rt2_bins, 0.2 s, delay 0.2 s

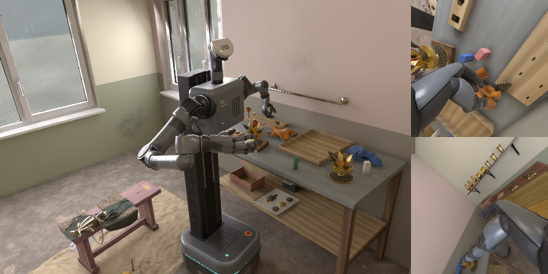R 439 -343 456, 20 98 -6, 98 -20 -1, 96, tips 17 -10 123, 28 100 125, 6 105 125, -18 104 121. L 11 667 143, 54 51 -67, 18 71 68, 24, tips 16 -27 123, 25 -67 124, 6 -67 125, -13 -40 67. Base. Camera 1044 -1224 933, -61 68 -41, 76 65 -7

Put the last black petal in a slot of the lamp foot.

0 128 128 128 128 128 128 0 128 128 128 128 128 128 128 128 128 128 128 128 125 130 117 129 129 126 191 128 128 128 128 128 128 128 128 128 128 128 128 128 128 128
